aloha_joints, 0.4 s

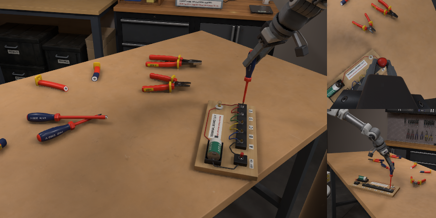R joints 8 21 18 100 19 33 -45, 582 140 193, 41 34 -84, 64 -77 -1, 27. Torso joints 328. Camera -281 270 556, 83 13 -54, 17 -99 2
[0.135, 0.364, 0.321, 1.749, 0.325, 0.583, -0.780, 0.34, 0.328]

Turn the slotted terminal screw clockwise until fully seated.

[-0.325, 0.317, -0.076, 1.798, -0.033, 0.479, 0.096, 0.00, 0.328]
